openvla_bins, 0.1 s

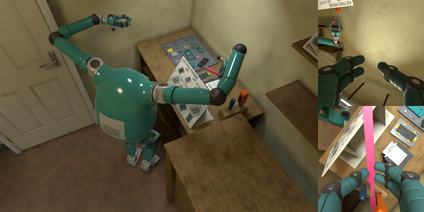R 384 -196 1492, -22 44 87, 43 -76 49, 7, tips 0 -12 145, 12 12 146, -12 12 146. L -208 -584 1641, 100 6 -6, 9 -81 58, 22, tips 0 20 146, 12 -19 147, -12 -19 147. Base. Camera 2275, -3 -58 -82

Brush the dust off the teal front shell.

128 128 128 128 128 128 0 128 128 128 128 128 128 128 128 128 128 128 128 128 128 128 45 128 128 128 128 128 128 128 128 128 128 127 131
